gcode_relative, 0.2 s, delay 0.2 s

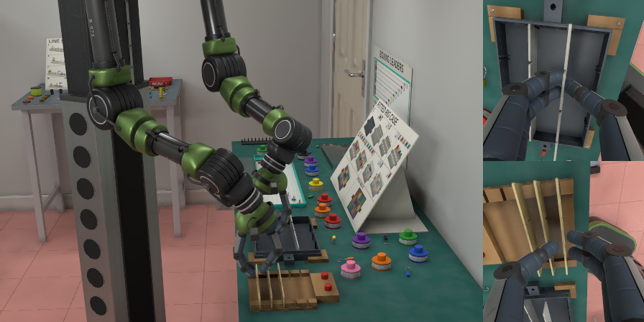R 488 -259 64, 0 0 -100, -86 -51 0, 10, tips 0 -14 145, 12 12 146, -12 13 146. L 422 -41 59, 16 -7 -98, -85 -52 -10, 0, tips 0 8 145, 12 -7 147, -12 -7 147. Base. Camera 1071 -1347 721, -47 83 -32, 87 48 -3

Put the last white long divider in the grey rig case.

T1 G91 G1 X0.0 Y0.0 Z0.0 A0.0 B0.0 C0.0 S10.4
T2 G91 G1 X0.4 Y-1.7 Z-6.5
